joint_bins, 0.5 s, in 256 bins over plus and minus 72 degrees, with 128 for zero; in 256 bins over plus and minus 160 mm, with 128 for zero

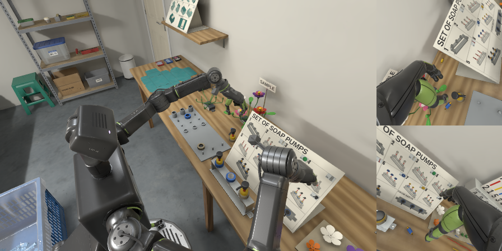R joints 100 55 -63 92 -105 95 -147, 530 -310 269, 0 0 -100, 100 0 0, 96, tips 15 -12 123, 21 106 124, 4 106 125, -13 107 122, -28 104 102. L joints 99 22 -73 47 93 -75 -16, 666 139 207, 0 -1 -100, -75 67 -1, 41, tips 15 -19 125, 24 -74 126, 6 -75 125, -10 -40 66, -21 -39 60. Torso joints 271. Base. Camera 134 -522 849, 29 71 -65, 89 -45 -9

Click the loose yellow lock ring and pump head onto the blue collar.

128 128 128 128 128 128 128 255 128 128 128 128 128 128 128 128 128 128 128 128 128 128 128 117 132 125 132 127 139 126 109 128 128 128 128 128 128 128 128 128 128 128 128 128 128 128 128 128 128 128
